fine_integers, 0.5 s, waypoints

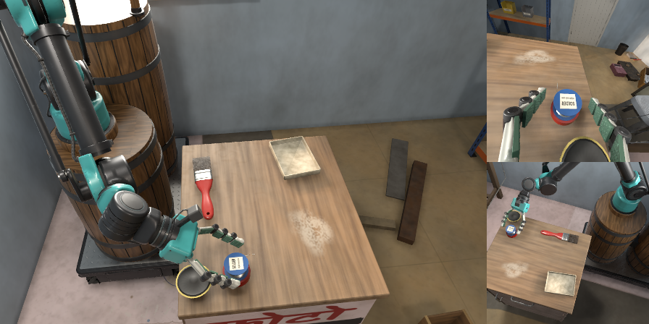R 816 422 54, 16 81 -56, 98 -19 0, 86. Camera 1200 403 754, -70 7 -71, 10 99 0
81561,42181,5403,-18067,-14993,-9630,8602

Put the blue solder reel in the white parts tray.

81657,42229,5374,-17996,-14997,-9540,4394
